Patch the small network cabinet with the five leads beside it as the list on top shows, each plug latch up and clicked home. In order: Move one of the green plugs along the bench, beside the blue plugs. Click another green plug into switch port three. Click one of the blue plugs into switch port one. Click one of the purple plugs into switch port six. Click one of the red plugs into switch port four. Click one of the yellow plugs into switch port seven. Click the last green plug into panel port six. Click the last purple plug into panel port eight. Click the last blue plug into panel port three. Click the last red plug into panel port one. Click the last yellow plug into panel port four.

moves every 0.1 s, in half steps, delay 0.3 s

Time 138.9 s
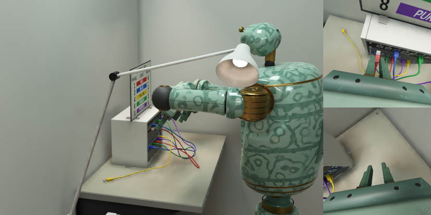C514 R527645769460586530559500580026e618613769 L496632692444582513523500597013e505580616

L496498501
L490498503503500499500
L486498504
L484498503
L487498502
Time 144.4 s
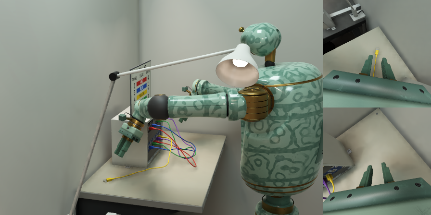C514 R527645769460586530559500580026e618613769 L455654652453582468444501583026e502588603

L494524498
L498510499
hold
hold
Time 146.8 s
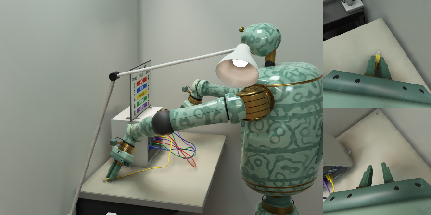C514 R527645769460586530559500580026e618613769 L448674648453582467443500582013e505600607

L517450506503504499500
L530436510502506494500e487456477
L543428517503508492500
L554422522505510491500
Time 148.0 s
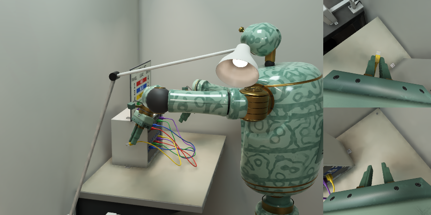C514 R527645769460586530559500580026e618613769 L475633659460590483460500592013e501575597

L569474559501524496500
L572486569501526498500
L572496573501528498500
L564500579499530502500
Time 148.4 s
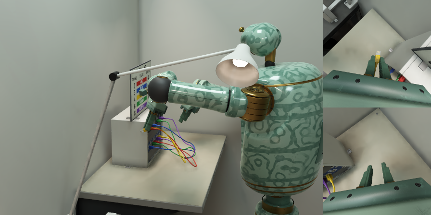C514 R527645769460586530559500580026e618613769 L490624670462592490475500597013e502568603

L554500584499532508500
L539502589502532513500
L525504593502532518500
L509510585504528520500
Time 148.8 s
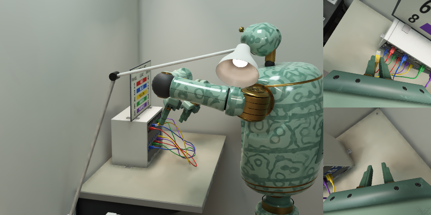C514 R527645769460586530560500580026e618613769 L504623687458591498497501600013e506568619

L496520573504524518500
L484526554506518515500
L478526535505510510500
L477522518503504505500
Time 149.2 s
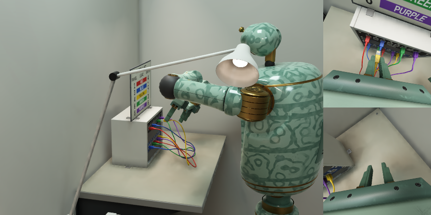C514 R527645769460586530560500580026e618613769 L507626706448585509518501598013e512574632

L478518507
L484508503
L492502499
hold
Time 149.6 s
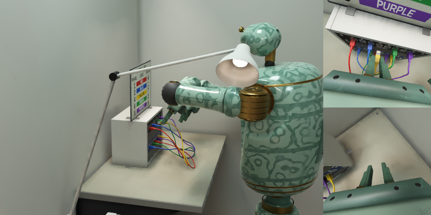C514 R527645769460586530559500580026e618613769 L502631711445582513523500597013e513580634

L500498500
L500498500
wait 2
L496500499
L489502501
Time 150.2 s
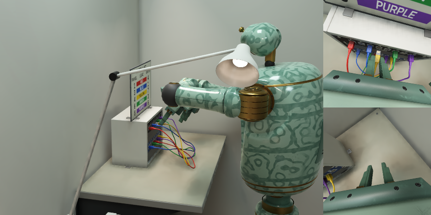C514 R527645769460586530559500580026e618613769 L501632712444582513523500597013e513581634

L487502502502500501500
L487500502
L487498502
L491498501
L494500500
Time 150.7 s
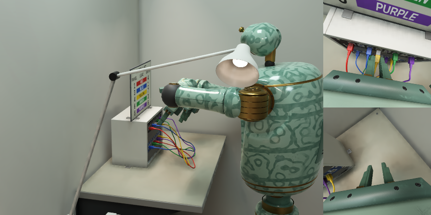C514 R527645769460586530559500580026e618613769 L498632712444582514523499597013e513581634

hold
hold
hold
L494500500
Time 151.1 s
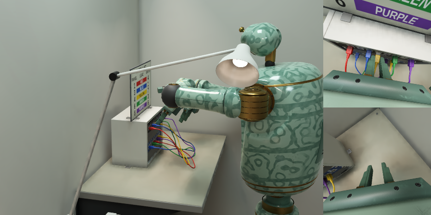C514 R527644769460586530559500580026e618613769 L497632712444582514523499597013e513582634

L487500502
L482500502
L478500503
L475500504
L477500505
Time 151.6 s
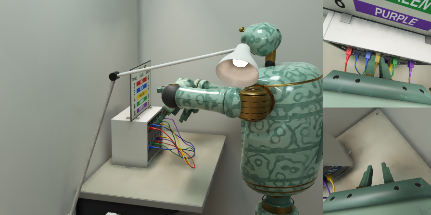C514 R527644769460586530559500580026e618613769 L496632713445582514523499597013e513582634

L475500504
hold
hold
L484500503
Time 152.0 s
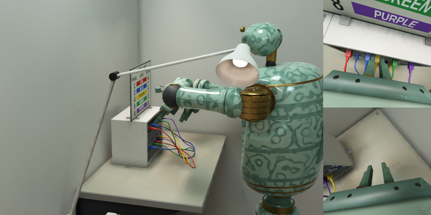C514 R528644768459586530559500580026e618613769 L495632713446583514523499597013e513582634

L491500501
L497500501
L503500499
L504498499
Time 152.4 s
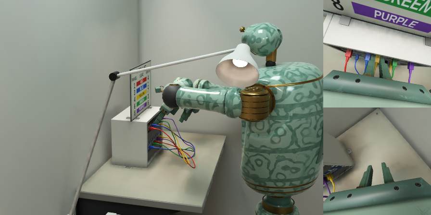C514 R527644769460586530559500580026e618613769 L495632713445583514523499597013e513582634

hold
hold
L504498499500502500510
L504498499500502500504
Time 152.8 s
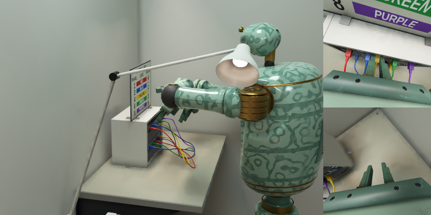C514 R527645769460587530559500580026e618613769 L495632713444582514523499597013e513582634

hold
hold
hold
hold
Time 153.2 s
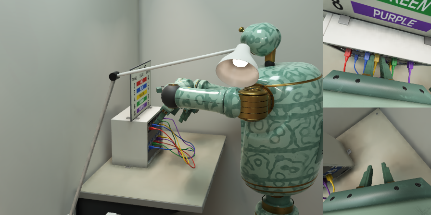C514 R527645769460586530559500580026e618613769 L496632713444582515524499597017e513582634

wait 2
L503492499
L505484497
L516470495499500497500
L530458491499500496504
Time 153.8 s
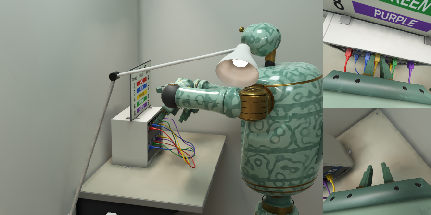C514 R527645769460586530559500580026e618613769 L496631713444582514524499597017e513582634

L551450488499500491500
L565448484496500486508
L572454482493500483500
L570462481494500481500
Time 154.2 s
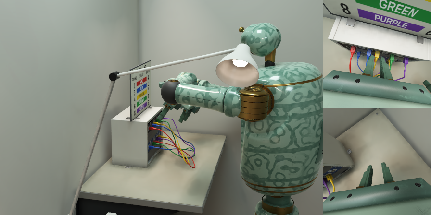C514 R527645769460586530559500580026e618613769 L503623711447584514524499597021e513575633

L553474486495500484500
L535484491496500488500
L518492496
hold
